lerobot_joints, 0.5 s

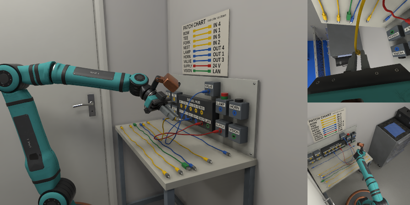R joints 24 -17 117 -52 45 68, 514 -343 194, 33 -77 -55, 92 40 -1, 12. Camera 63 -1054 406, 45 88 -18, 89 -46 -3
{"j1.pos": 24.4, "j2.pos": -17.2, "j3.pos": 117.4, "j4.pos": -52.3, "j5.pos": 45.2, "j6.pos": 68.4, "grip.pos": 11}

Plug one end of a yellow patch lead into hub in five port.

{"j1.pos": 18.3, "j2.pos": -24.5, "j3.pos": 114.6, "j4.pos": -29.8, "j5.pos": 41.3, "j6.pos": 36.4, "grip.pos": 0}
